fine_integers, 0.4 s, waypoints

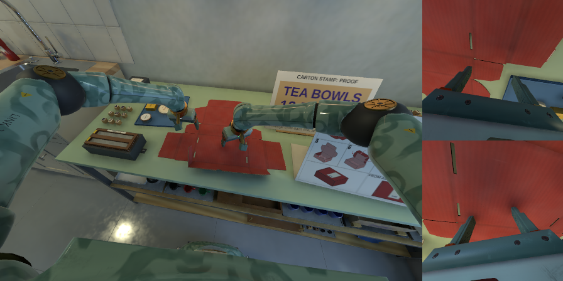R 566 -50 17, 21 9 -97, -41 91 0, 80. L 621 170 44, 25 -8 -97, 11 99 -6, 88. Base. Head 6 52. Camera 150 7 540, 62 6 -78, 10 -100 0
56565,-5034,1662,-6076,28460,711,8013,62101,16953,4387,1429,28812,-1008,8805,0,0,0,998,9011

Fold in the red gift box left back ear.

56318,-5067,515,-6140,28557,686,8013,62779,15873,2041,532,28814,-1019,9105,-7,-62,-1,977,9014
